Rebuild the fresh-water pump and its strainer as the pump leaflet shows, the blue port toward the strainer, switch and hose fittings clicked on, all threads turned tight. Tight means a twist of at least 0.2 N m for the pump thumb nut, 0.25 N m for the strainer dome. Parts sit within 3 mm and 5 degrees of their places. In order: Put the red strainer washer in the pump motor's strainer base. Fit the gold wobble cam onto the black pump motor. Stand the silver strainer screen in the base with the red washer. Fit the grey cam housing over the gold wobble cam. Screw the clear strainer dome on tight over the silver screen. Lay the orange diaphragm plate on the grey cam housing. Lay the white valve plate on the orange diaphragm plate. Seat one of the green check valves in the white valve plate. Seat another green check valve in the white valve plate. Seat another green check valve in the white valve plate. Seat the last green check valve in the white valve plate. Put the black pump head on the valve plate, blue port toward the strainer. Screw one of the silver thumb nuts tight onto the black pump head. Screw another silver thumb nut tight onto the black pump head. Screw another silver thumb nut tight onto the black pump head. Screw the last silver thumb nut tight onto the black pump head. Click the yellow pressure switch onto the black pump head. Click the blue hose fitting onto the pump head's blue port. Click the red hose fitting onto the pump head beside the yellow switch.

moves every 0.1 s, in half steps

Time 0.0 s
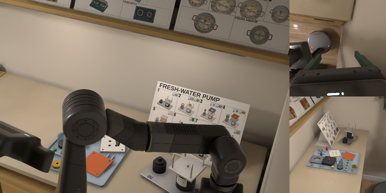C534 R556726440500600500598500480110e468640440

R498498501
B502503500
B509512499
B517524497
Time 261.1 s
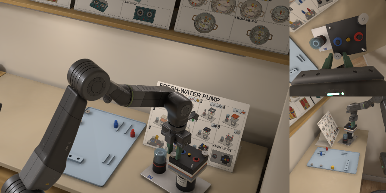C534 R535760541500600500575500433033e461656508

R496498499500388500500
R496498499500390500500
R499498498500390500500
R499498498501388498500
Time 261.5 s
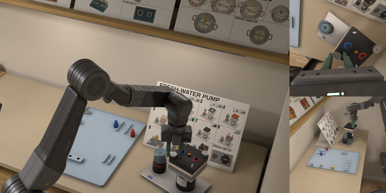C534 R535760541499600500600501510033e461656508

R498498499501388498500
R496498499500388500500
R496498499500388500500
R499498498500388500500
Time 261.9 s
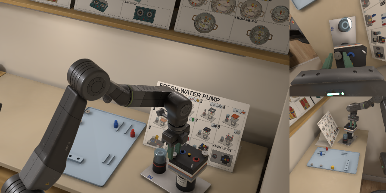C534 R535760541500600500559500580033e461656508

R499498498500388500500
R498498499500388500500
R498498499500396500467
R496498499500432500500
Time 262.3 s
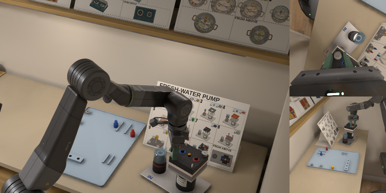C534 R535760541500600499486501599032e461656508

R497498497502472501500
hold
hold
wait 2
R499498498500544500500
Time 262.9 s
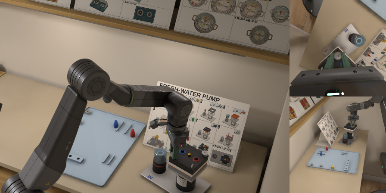C534 R535760541499600500480500598023e461656508

R499498498500586500500
R499498498500604500500
R499498498498604499500
R499498498498604499500
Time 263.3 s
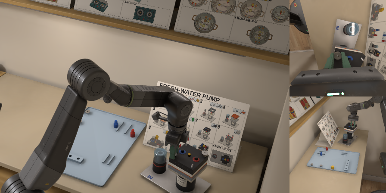C534 R535760541499600500548500588023e461656508

R496498499500604500500
R496498499500604500500
R498498499500604500500
R499498498500604500500
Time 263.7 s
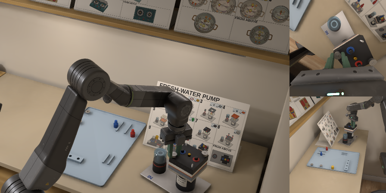C534 R535760541500600500596500529023e461656508

R499498498500604500500
R499498498498604499500
R498498499498604499500
R498498499500604500500
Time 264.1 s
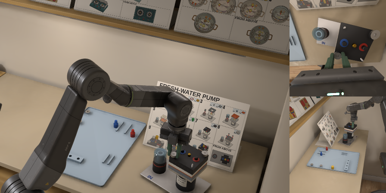C534 R535760541500600500589500454023e461656508

R498500499500604500500
R499500498500604500500
R499500498501604498500
R499500498501604498500
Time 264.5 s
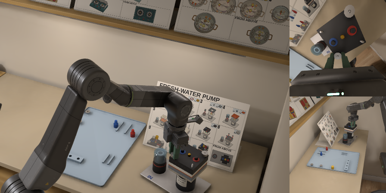C534 R535760541500600500531500405023e461656508

R499500498500604500500
R499500498500604500500
R499500498500604500500
R499500498500604500500
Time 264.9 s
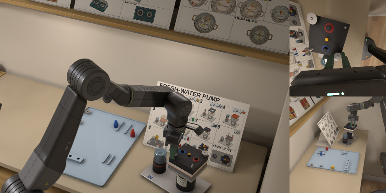C534 R535760542500600500456500410023e461656508

R499500498500604500500
R499500498500604500500
R499500498500602500500
R499500498500586500500
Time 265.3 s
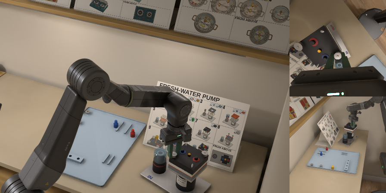C534 R535760542500600500406500465023e461656508

R499500498500568500500
R499500498499560502500
R499500498499556502500
R499500498500536500500
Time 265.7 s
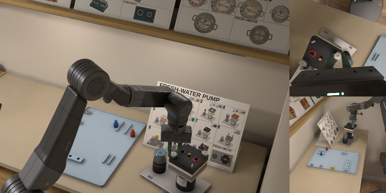C534 R535760542500600500400499509023e462656508

hold
hold
R499500498500506500512
hold
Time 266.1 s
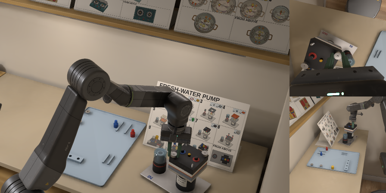C534 R535760542500600500401499514023e461656508

hold
hold
hold
hold
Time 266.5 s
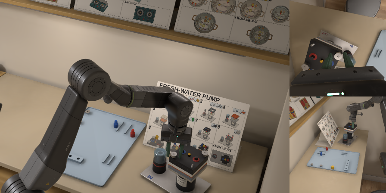C534 R536760541499600500401499516035e462656508

R496494499
R496484499
R493474502500498500503
R476468519500490500500
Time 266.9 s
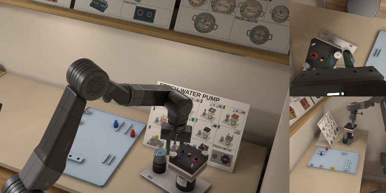C534 R535757542499600500401499516035e460655507

R455468538500484500500
R435486557501476498500
R424506569500470500500
R419522572500468500500
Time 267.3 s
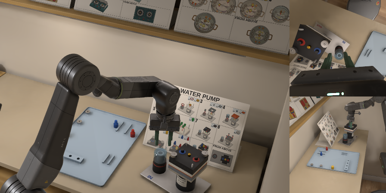C534 R523755553500600500400500499038e453653510

R419526572500468500500
R419526572500466500500
R419526574500466500500
R419528574502468501500
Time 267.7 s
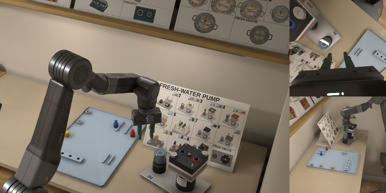C534 R506760569500600499403500474038e446653518

R419528572502468501500
R419528572502468501500
R419528572500466500500
R419528572500468500500
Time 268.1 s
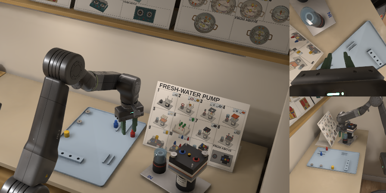C534 R489767585500600500413500451038e440656526

R419528572501468502500
R419526572501468502500
R421526572502468501500
R419528572500468500500
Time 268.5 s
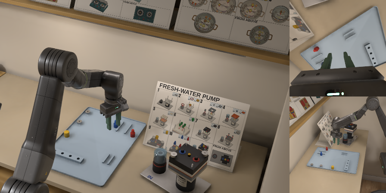C534 R472773601500600500427500432038e433661536

R421528572500466500500
R421528572502466501500
R421528572502468501500
R419528572502468501500
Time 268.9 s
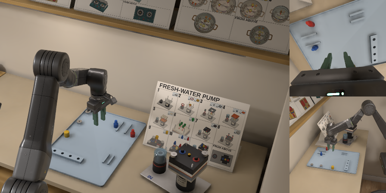C534 R455780617500600500446500416038e425668547

R421528572502468501500
R421528572502468501500
R423528571500468500500
R430530562500470500500
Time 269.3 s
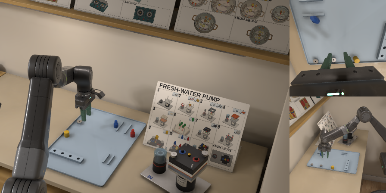C534 R438786633500600499468500405038e417679557

R443532551502472501500
R463532532
R481528516501494502500
R494516507
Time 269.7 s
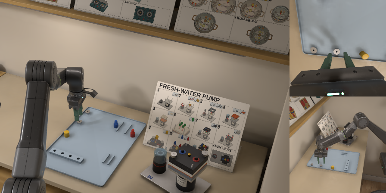C534 R429793641500600500480500402038e412687563

R500504500500500500500
hold
hold
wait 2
R503498497
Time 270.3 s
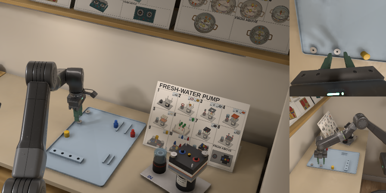C534 R428794641500600500480500402038e412687563

R505498497
hold
hold
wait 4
R501516498
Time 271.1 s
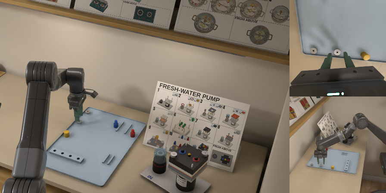C534 R429794641500600500480500402038e412687563

R500530500
R500534500
R500526500
R501514498
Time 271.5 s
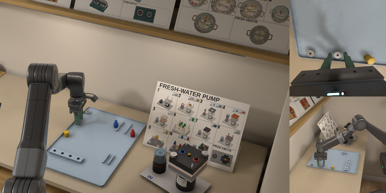C534 R429800642500600500480500402038e412691566

R501504498502500501462
hold
R501498498500502500500
hold
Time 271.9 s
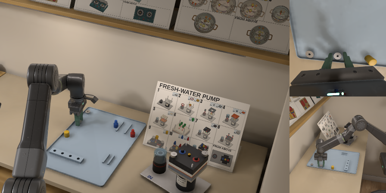C534 R429801642500600500480500402025e412691566

hold
hold
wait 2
R501490498
R503480495500498500500
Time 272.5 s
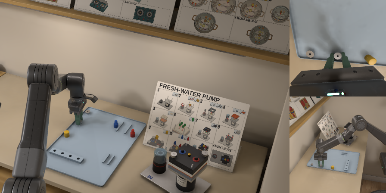C534 R429800642500600500480500402024e412691566

R517462484500492500500
R533450469500482500500
R552450450500464500500
R569458433500450500500
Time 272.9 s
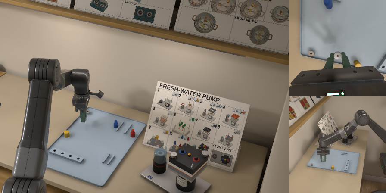C534 R437791634500600500500500400024e416683560

R579462426500444500500
R580464424500444500500
R580464424498444499500
R579466426498444499500
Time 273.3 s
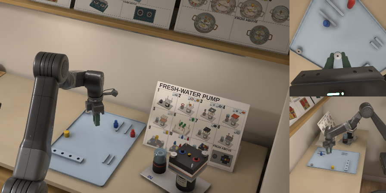C534 R455783618500600500540500409024e425671550

R579466426500444500500
R578466423500444500500
R578464423501444498500
R578464425499444498500
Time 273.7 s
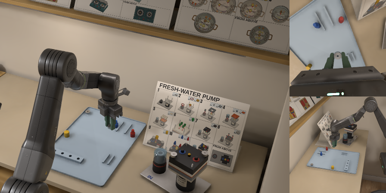C534 R472776602500600501574501433024e433663539

R579466426498444499500
R579466426498444499500
R578466425500446500500
R578466425501446498500
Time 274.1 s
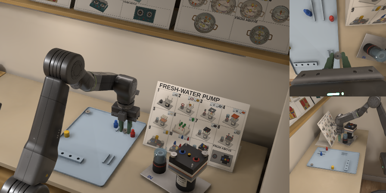C534 R489769586499600500595501468024e440658529

R578464425501444498500
R578466425498444499500
R578466425498444499500
R578466425501444498500
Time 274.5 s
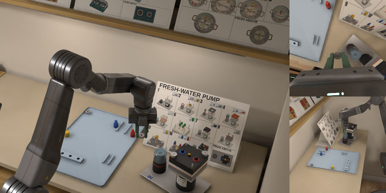C534 R506762570499600500600501509024e446655520

R578464425501444498500
R578464425500444500500
R575466427498444499500
R573468428499444498500
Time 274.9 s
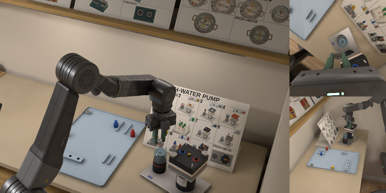C534 R523755555499600500587500549024e453653512

R573474428501448498500
R575480429500452500500
R578486425500448500500
R578488425501444498500
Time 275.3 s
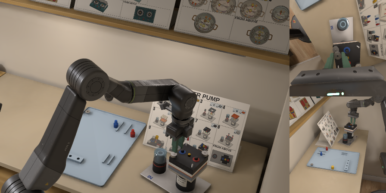C534 R540751539499600501562500578024e461655506

R570496430501444498500
R559502439499450498500
R540512459498470499500
R520518478
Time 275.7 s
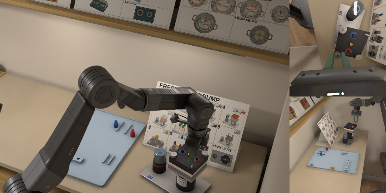C534 R552753528499600500537500593024e469659503

R506514491501498498500
hold
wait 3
R498498499
hold
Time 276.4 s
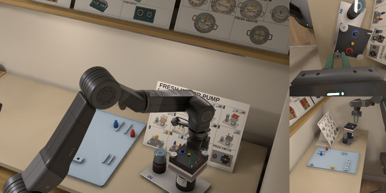C534 R552754528500600500537500593024e470660503

R496498501
hold
hold
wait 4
R496500499
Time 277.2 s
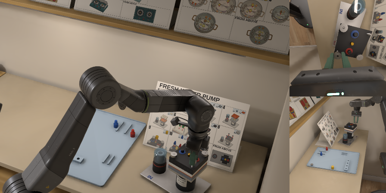C534 R552754528500600500537500593024e470660503

R496504499
R497508497
R497510497
R496508499
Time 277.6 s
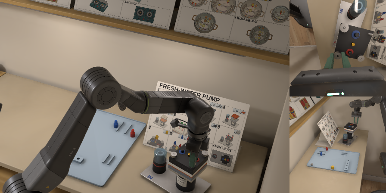C534 R552756528500600500537500593024e471660503

R496508499
R498508499
R499510498
R498506499
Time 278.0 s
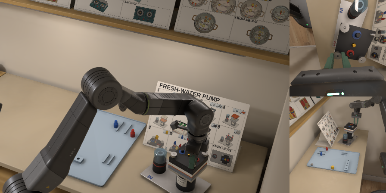C534 R552759528500600500537500593024e471661503

hold
hold
R496500499500546500500
R496500499500592500500
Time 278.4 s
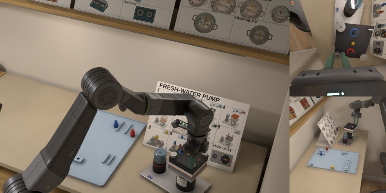C534 R552759528500600500557500582024e471661504

R496500499500610500500
R496500499500612500500
R496500499500612500500
R496500499500612500500
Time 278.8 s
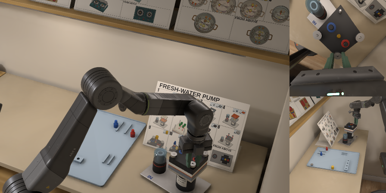C534 R552759528500600500599500513024e471661503

R496500499500612500500
R496500499500612500500
R496500499500612500500
R496500499500612500500
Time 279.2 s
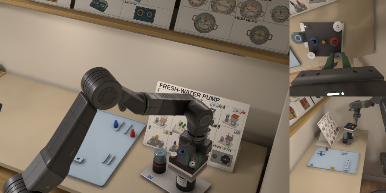C534 R552759528500600500577500436024e471660503

R496500499500612500500
R496500499500612500500
R496500499500612500500
R496500499500612500500
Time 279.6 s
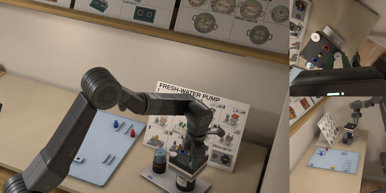C534 R552759528500600500504500400024e471660504

R496500499500612500500
R496500499500612500500
R496500499500612500500
R496500499500612500500
